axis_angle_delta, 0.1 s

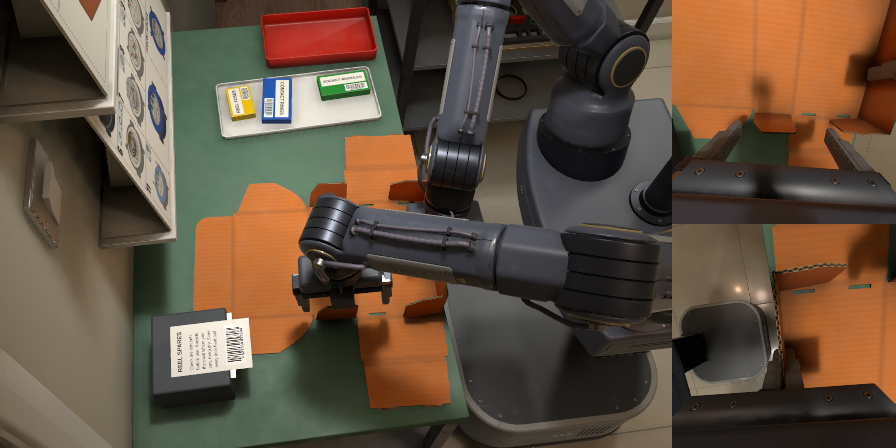R 368 62 22, 1 17 -98, 100 -5 1, 3. L 529 140 79, -11 -3 -99, -99 5 11, 108. Base. Camera 620 555 1035, -8 -49 -87, -99 12 3

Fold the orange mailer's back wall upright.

right position: -0.1 -0.1 -0.9; rotation: 0.03 0.98 0.22 0.6; gripper: 0.0
left position: -0.3 -0.1 -3.5; rotation: -0.27 -0.20 -0.94 0.2
base: 0.0 0.0 0.0
